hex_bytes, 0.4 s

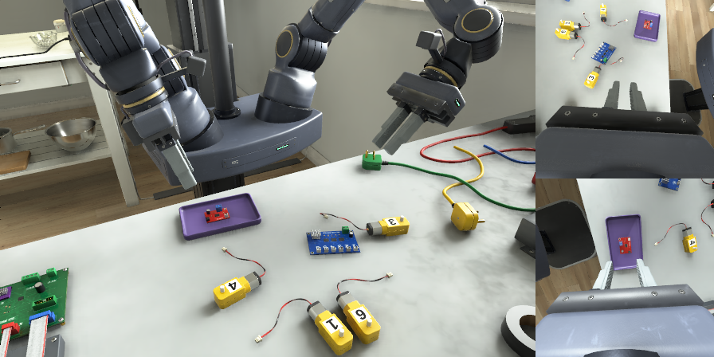R -142 289 484, 30 95 -2, 28 -11 -95, 42. L 189 276 540, -65 69 -32, -43 0 90, 18. Camera 381, -2 53 85, 100 4 0

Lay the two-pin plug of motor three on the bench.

75B7CA6FB74F9CA80A9E8800800800800800800D53
